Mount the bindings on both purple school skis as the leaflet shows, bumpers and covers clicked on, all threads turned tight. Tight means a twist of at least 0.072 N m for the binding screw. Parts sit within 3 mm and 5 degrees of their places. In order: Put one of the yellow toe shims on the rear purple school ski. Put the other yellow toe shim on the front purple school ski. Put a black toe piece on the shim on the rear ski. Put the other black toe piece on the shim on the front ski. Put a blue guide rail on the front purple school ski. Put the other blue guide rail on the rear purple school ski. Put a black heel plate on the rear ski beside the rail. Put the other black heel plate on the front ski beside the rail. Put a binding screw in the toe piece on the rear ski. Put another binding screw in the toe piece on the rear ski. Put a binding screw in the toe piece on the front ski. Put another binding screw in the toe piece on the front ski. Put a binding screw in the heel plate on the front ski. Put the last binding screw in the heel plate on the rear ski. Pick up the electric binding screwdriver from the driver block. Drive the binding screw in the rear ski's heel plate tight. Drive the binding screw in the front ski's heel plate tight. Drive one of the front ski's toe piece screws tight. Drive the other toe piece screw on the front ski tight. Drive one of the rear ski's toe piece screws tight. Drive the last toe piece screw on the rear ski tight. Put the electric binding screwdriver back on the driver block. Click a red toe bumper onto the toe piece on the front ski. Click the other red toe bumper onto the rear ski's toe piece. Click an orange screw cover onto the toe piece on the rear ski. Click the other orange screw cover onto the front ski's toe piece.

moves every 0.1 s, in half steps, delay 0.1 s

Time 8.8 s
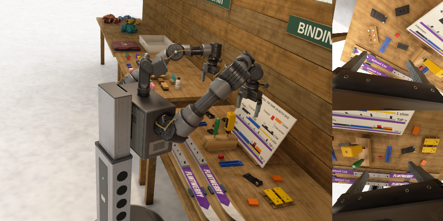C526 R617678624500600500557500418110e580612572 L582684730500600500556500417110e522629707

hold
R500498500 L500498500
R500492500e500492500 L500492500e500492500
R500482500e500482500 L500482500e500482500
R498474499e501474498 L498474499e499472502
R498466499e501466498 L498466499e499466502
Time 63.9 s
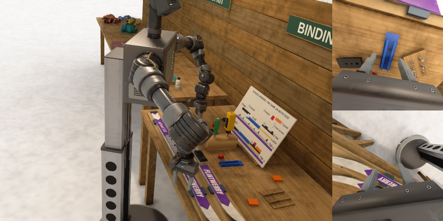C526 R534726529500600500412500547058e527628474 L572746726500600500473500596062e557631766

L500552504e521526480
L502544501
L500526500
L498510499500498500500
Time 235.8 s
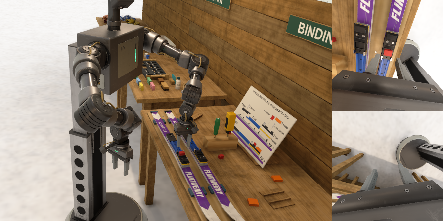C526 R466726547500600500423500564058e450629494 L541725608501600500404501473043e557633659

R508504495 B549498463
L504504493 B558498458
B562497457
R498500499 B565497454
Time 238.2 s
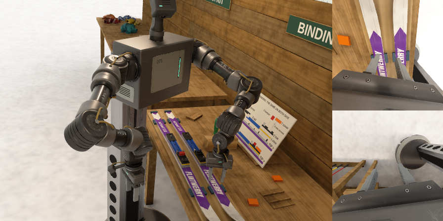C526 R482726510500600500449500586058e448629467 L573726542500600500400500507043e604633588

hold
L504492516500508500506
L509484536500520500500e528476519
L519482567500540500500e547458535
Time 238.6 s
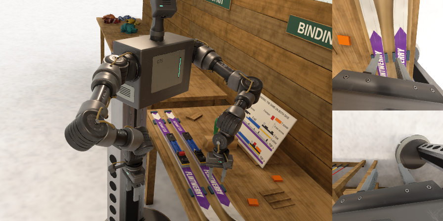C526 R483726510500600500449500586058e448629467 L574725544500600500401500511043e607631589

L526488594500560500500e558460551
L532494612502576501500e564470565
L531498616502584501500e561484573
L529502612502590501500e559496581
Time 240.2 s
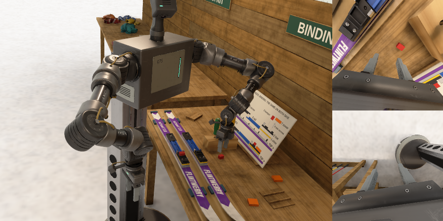C526 R483726510500600500449500586058e448629467 L595737624500600500575500566049e635635662

L511536541500536500500e485530568
L504522516
L500508504500506500500
hold
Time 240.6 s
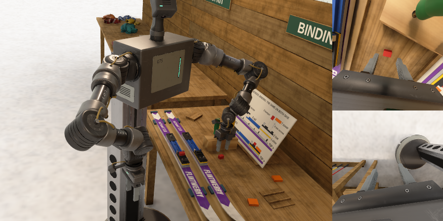C526 R483726510500600500449500586058e448629467 L597743632500600500588500548049e633639671

hold
hold
L501522498
L502544497498498499500
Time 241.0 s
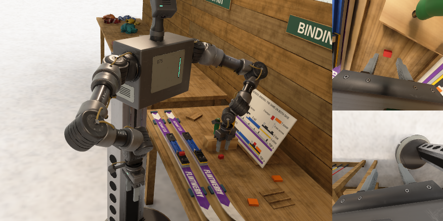C526 R483726510500600500449500586058e448629467 L597743632500600500588500548049e632640670

L502554497
L502544497
L501526498
L500510500
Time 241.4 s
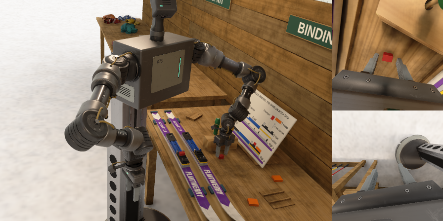C526 R483726510500600500449500586058e448629467 L598753632500600500587500549049e631645670

hold
hold
L500498500500500500460
L500500500500500500460
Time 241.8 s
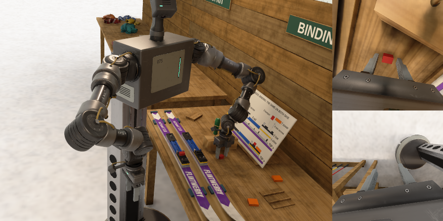C526 R483726510500600500449500586058e448629467 L598754632500600500587500549049e631645670

L500500500500500500460
L499500502500500500460
L500498500500500500467
hold
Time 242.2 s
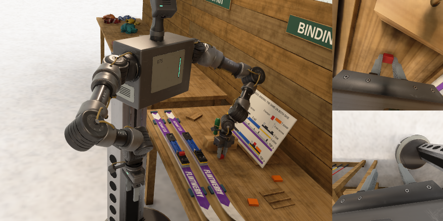C526 R483726510500600500449500586058e448629467 L598754632500600500587500549027e631645670

L500500500
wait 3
L498484499
L495464497
L481442489500506500500
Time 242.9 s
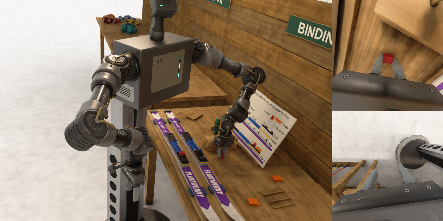C526 R483726510500600500449500586058e448629467 L598752632500600500587500549026e631644670

L459428478502512501500e516472454
L434426466502518501500e514478409
L414432456501522498500
L401448451501524498500
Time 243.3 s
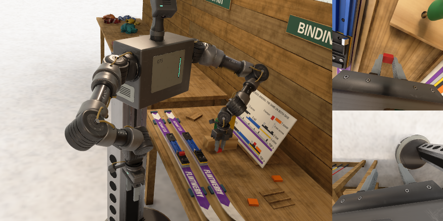C526 R483726510500600500449500586058e448629467 L588738627500600499591500541026e633640655

L399464450502522501500
L410484456502516501500
L426502468500510500500
L455516483500506500500
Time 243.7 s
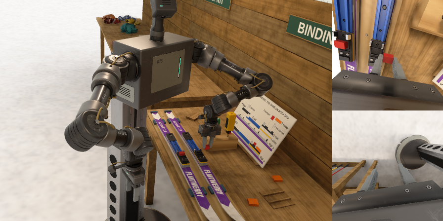C526 R483726510500600500449500586058e448629467 L568732617500600500596500528026e625645623

L479524492
L496518500
L500508500
hold
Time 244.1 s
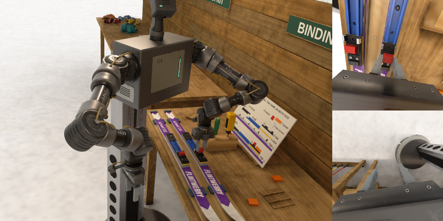C526 R483726510500600500449500586058e448629467 L564735616500600500597500526026e623648621

hold
hold
hold
hold
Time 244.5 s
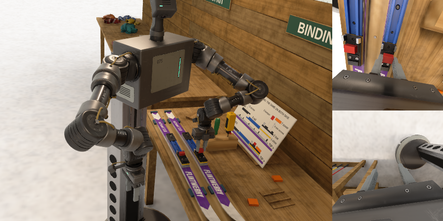C526 R483726510500600500449500586058e448629467 L564735615500600500597500526026e623648621

L497500501500498500500
L496502500
L495506497
L498510499
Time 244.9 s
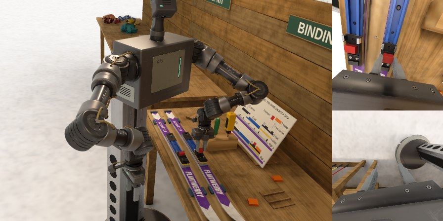C526 R483726510500600500450500586058e448629467 L564736615500600500596500527026e622649620

L500512500
L501512503500498500500e499504502
L500512500
hold
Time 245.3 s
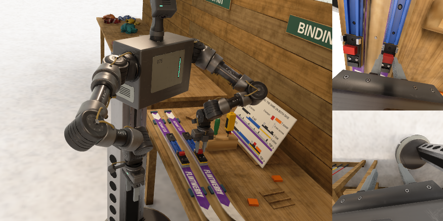C526 R483726510500600500449500586058e448629467 L563738615500600500596500528026e622650621

hold
hold
L501506498
L501510498
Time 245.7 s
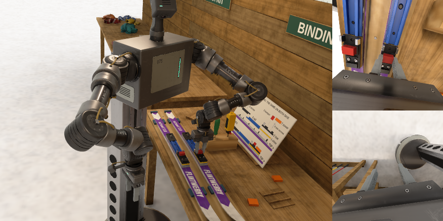C526 R483726510500600500449500586058e448629467 L563738615500600500596500528026e622650621

L501514498
L501516498
L501520498
L500524500
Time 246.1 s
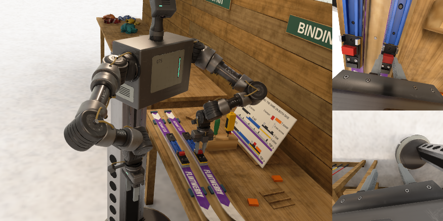C526 R482726510500600500449500586058e448629467 L563738615500600500596500527026e622650621

hold
L501522498
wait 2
L501512498
L501502498500500500517
